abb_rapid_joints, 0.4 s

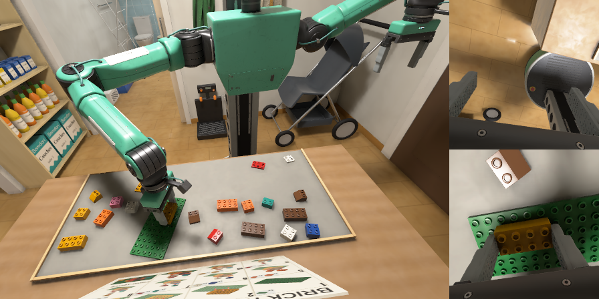R joints 88 63 -104 99 -94 74 -32, 570 -394 36, 1 0 -100, 94 -34 1, 62. L joints -8 116 25 126 -60 88 -137, 397 370 319, 0 0 -100, 0 -100 0, 110. Torso joints 617. Base. Camera 954 -251 567, -76 9 -65, 17 98 -7
T_ROB_R: MoveAbsJ [87.7,62.5,-103.7,99.3,-94.0,74.0,-32.4], vmax, fine, tool0;
T_ROB_R: g_MoveTo 62.3;
T_ROB_L: MoveAbsJ [-7.7,115.6,25.1,125.8,-60.0,87.7,-137.4], vmax, fine, tool0;
T_ROB_L: g_MoveTo 110.0;
Set_torso [616.8];
Set_base [0.0,0.0,0.0];

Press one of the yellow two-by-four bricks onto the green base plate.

T_ROB_R: MoveAbsJ [87.7,62.7,-103.5,99.6,-93.7,74.2,-32.5], vmax, fine, tool0;
T_ROB_R: g_MoveTo 74.3;
T_ROB_L: MoveAbsJ [-7.2,115.4,25.1,126.0,-59.9,88.0,-137.3], vmax, fine, tool0;
Set_base [0.1,0.1,0.0];
